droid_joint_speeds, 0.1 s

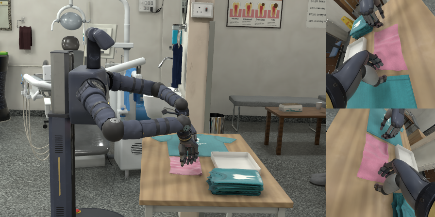R joints 53 63 -57 97 95 -67 -43, 510 -294 62, -3 -9 -100, 38 92 -9, 31, tips 15 24 124, 21 70 125, 4 70 126, -13 71 122, -28 73 109. L joints 78 21 -91 91 77 -54 3, 522 -42 59, -3 9 -100, -38 92 9, 31, tips 15 -24 124, 21 -70 125, 4 -70 126, -12 -70 121, -28 -72 109. Torso joints 556. Base. Camera 377 -2135 705, 1 98 -21, 100 -1 3

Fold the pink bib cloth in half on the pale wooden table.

[0.03, -0.02, 0.01, 0.06, -0.30, 0.19, 0.76, 0.68, 0.000, 0.000, 0.000, 0.000, 0.000, 0.000, 0.000, 0.000, 0.000, 0.000, 0.000, 0.000, 0.000, 0.000, 0.000, 0.01, -0.05, 0.03, -0.02, -0.41, -0.04, 0.81, 0.68, 0.000, 0.000, 0.000, 0.000, 0.000, 0.000, 0.000, 0.000, 0.000, 0.000, 0.000, 0.000, 0.000, 0.000, 0.000, 0.001, 0.000, 0.000, 0.00]
